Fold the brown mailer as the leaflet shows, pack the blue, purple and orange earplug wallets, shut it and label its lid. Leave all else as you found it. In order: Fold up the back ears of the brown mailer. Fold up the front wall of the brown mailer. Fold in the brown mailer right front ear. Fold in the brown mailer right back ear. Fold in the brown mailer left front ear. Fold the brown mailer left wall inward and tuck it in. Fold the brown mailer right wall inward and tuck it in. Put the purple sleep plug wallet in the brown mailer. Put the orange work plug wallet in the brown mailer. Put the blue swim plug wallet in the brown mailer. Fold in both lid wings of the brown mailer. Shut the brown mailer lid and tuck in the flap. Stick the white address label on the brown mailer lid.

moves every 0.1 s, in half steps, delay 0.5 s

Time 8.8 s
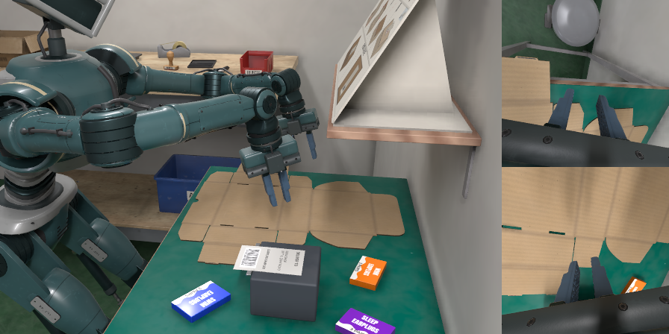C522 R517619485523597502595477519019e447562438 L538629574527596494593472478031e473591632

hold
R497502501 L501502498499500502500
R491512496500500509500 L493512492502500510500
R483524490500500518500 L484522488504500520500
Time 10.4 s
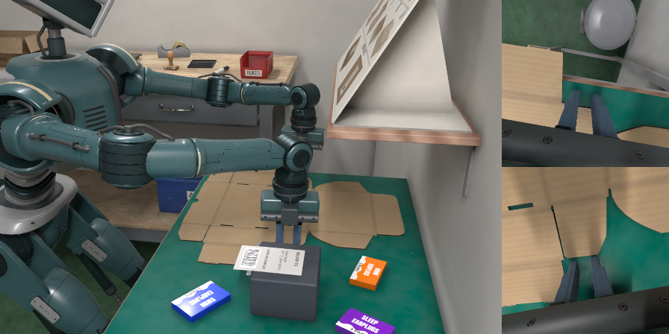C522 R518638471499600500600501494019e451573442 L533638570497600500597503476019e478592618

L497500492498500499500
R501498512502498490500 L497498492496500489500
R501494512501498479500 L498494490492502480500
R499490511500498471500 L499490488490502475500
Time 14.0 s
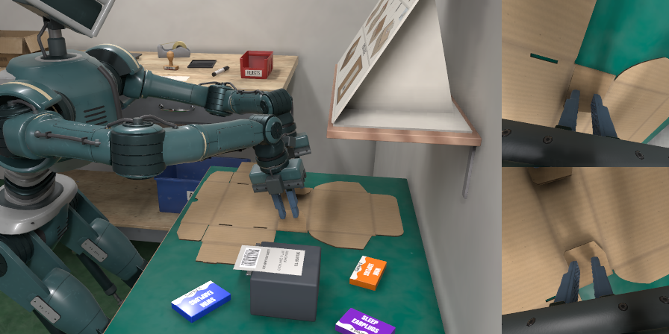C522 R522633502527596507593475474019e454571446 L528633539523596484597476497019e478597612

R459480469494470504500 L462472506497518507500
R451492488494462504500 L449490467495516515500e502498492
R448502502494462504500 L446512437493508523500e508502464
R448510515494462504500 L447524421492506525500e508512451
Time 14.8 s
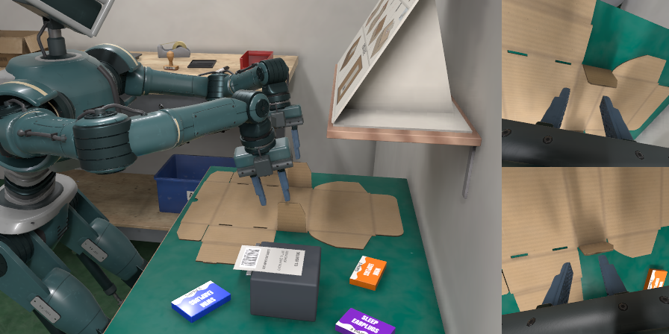C522 R512619491524597509597476497040e445564435 L520618544513597479598484488050e478590618

R449516529494462504500 L496556494
R449516529494462504500 L500544500
R447516528493464505500 L502534501
R447516528493464505500 L502522501
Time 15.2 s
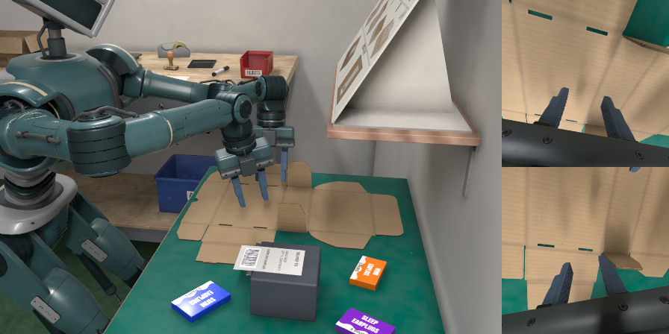C522 R500621496518598509595480525040e443564433 L511627530497597475599499485050e479594608

R450518527493462505500e510498511
R451516528494462504500e511494514
R451514528494462504500
R450516527494462504500
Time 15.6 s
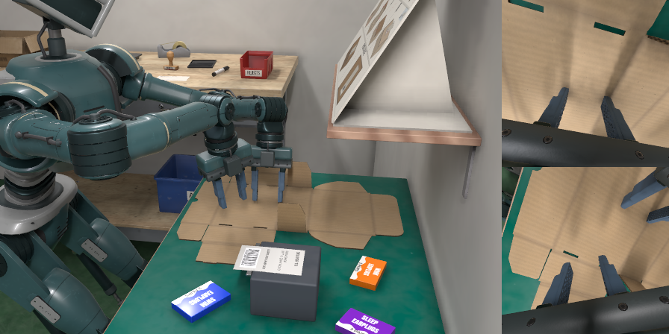C522 R489625502513599509584484552040e443565433 L509637528496596474599500485050e477601607

R450518527493464505500
R450516527493464505500
R450516527494462504500
R450516527494462504500
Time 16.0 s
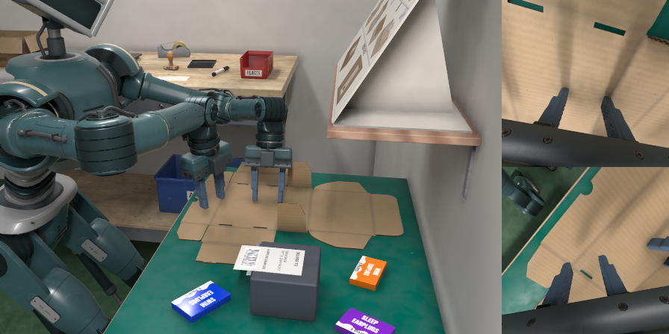C522 R477628508508599507566490574040e445565435 L509637528496596474599500485050e477601607

R455514525496466505500
R473508516496478503500
R491504505
hold
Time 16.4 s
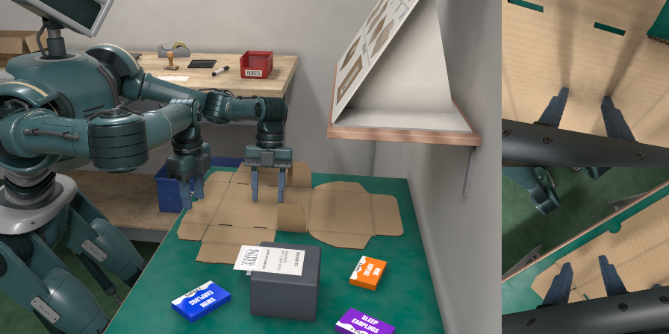C522 R466631514503600503543496590040e449565440 L509637528496596474599500485050e477601607

hold
hold
hold
R504500500
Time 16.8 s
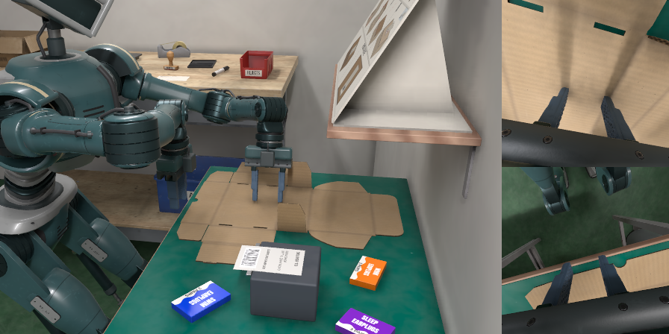C522 R458634519501600500523500597040e453566445 L509637528496596474599500485050e477601607

R505502498
hold
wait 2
R507512508498500504500 L502524501
R511524514496498505500 L502526501
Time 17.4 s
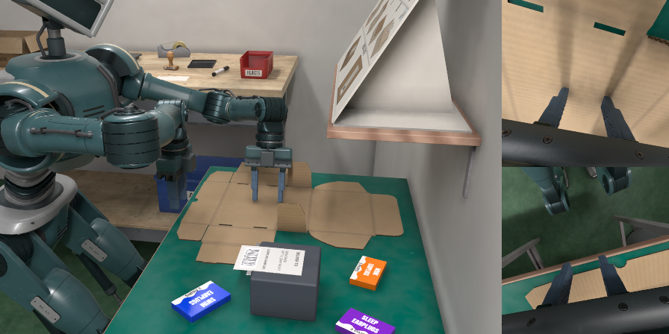C522 R458634519501600500523500597040e453566445 L509637528496596474599500485050e477601607

R510522511
R510514502
R512508497
R515504496
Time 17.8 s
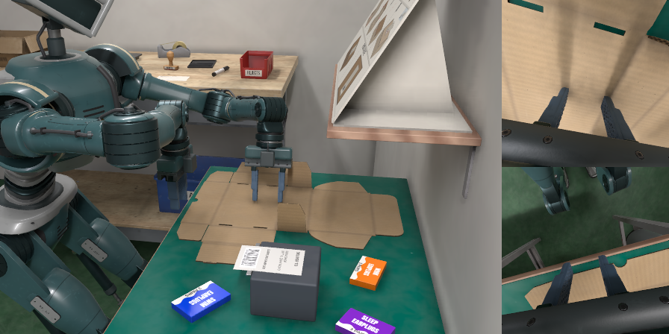C522 R458634519501600500523500597040e453566445 L509637528496596474599500485050e477601607

R512500499
R512500499503500499500
R510498498511502496500e487498476
R510494498520500494500e475500459
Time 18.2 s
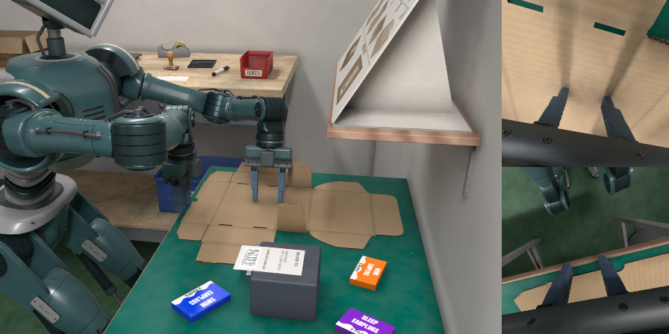C522 R460638520499600498522502597040e455568448 L509637528496596474599500485050e477601607

R510496498516488494500
R509498495508478493500
R508498497500484482500
R508496497495494469500
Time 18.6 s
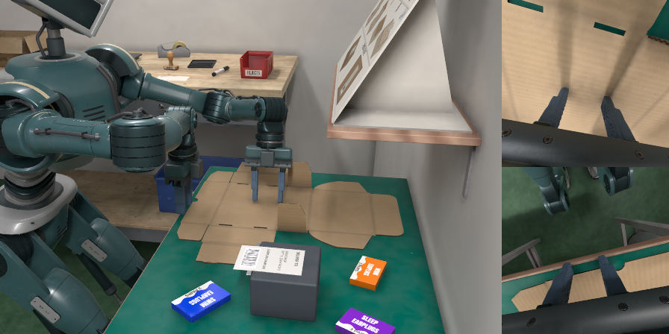C522 R461638520498600500521501598040e455569448 L509637528496596474599500485050e477601607

R509494500493498463500
R509492500494500462500
R512488499495500464500
R514482498496500467500
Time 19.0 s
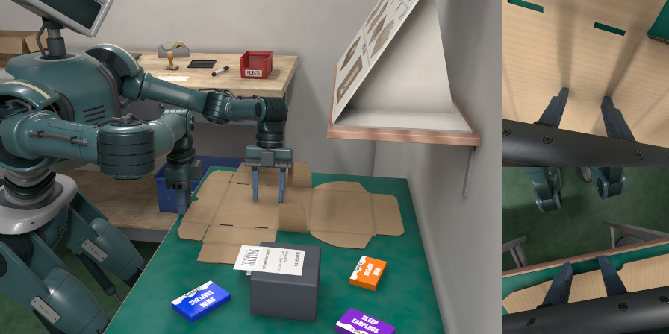C522 R461638520502600509511491599040e451569442 L510637528496596474599500485050e477601607

R521478497497500470500
R528474498497500474500
R537472498497500479500
R543472498499500484500
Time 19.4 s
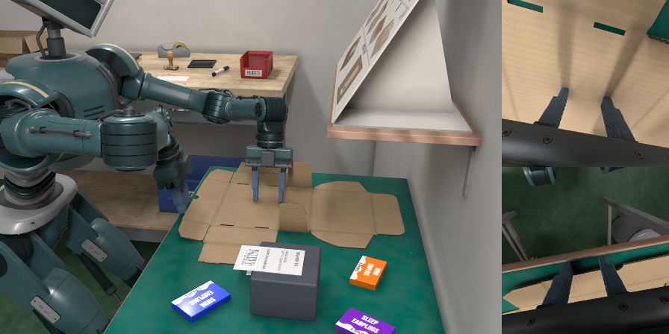C522 R461636520527596505508493599040e452567444 L510637528496596474599500485050e477601607

R546472496499502488500
R547472494500504491500
R550482493497504492500
R554492493495502491500
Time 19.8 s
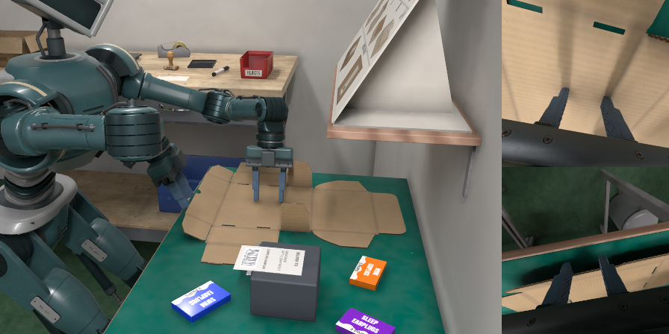C522 R464632519545589502507494600040e453564447 L510637528496596474599500486049e477601607

R555502491496502489500
R553510492496502489500e503500504
R547518494495502493500
R543522494495502497500
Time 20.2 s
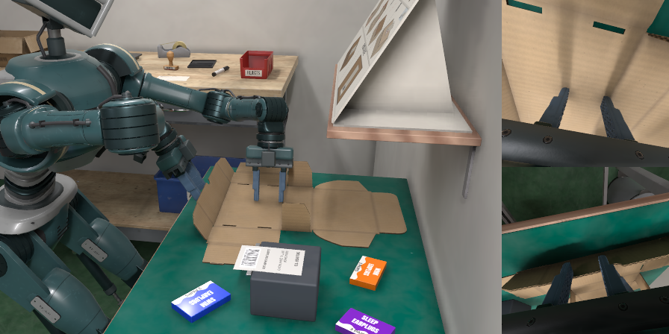C522 R473626518551586500509495599040e452561446 L510637528496596473599500485049e477601607

R534526494
R525526494
R515518496
R505510498
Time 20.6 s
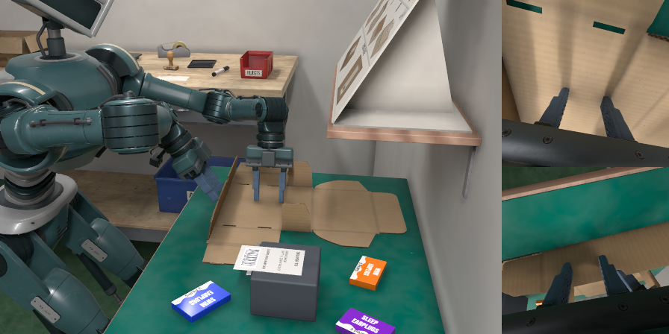C522 R483627516556583496511497599040e453561446 L510637528496596473599500485049e477601607

R492494498502500505500
R475478501502500510500
R460474505501502512500
R452478508500502513500
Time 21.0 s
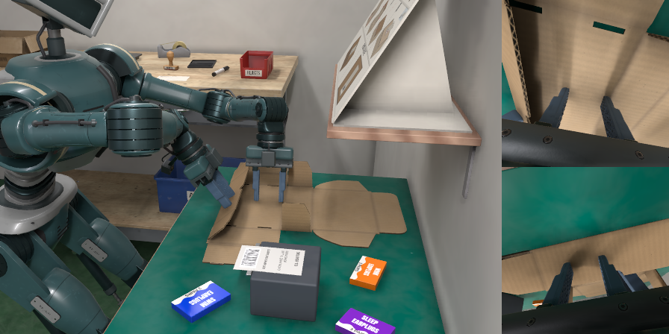C522 R488631516557582494511499599040e454563448 L510637528496596473599500485049e477601607

R447490508498502519500
R448502502500502524460
R457514470502504528500
R469522434507506532500
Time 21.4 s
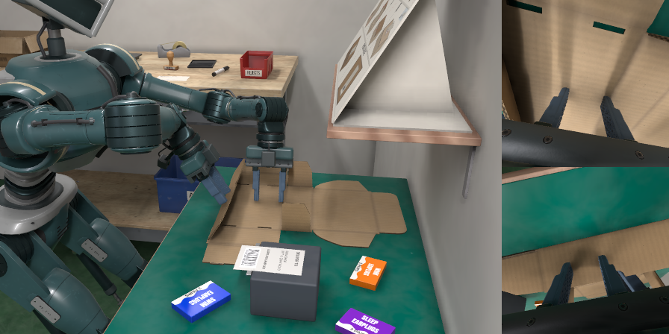C522 R484628516553584494512499599040e453561447 L510637528496596473599500485049e477601607

R480526417509514527500
R487524416511524519500
R492520423508530511500e438516435
R497516437507530503500e447512453
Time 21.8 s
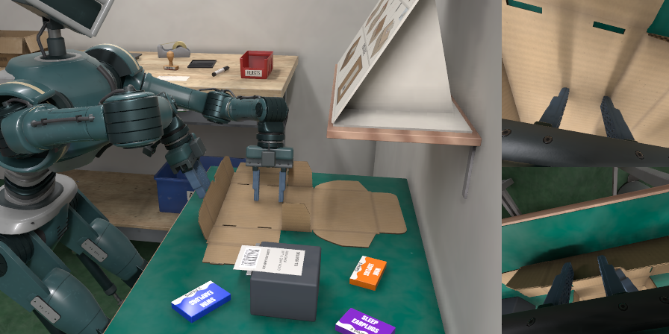C522 R473626517540591493514501599033e453559448 L510637528496596473599500485049e477601607

R500510462504520500500e465506470
hold
hold
hold
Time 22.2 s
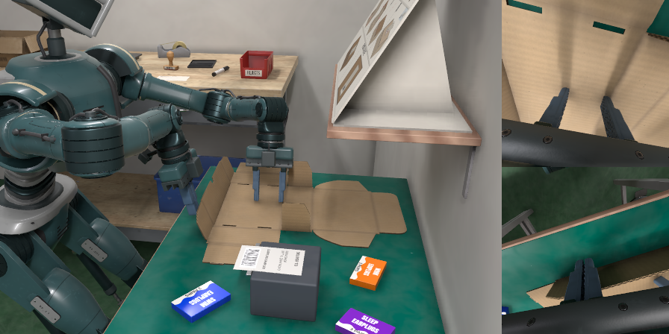C522 R469631499523597497527497596000e441564431 L510637528496596473599500485049e477601607

R520504485503512499500
R539504474506524501500
R548498479508532502500
R552488489509534500500
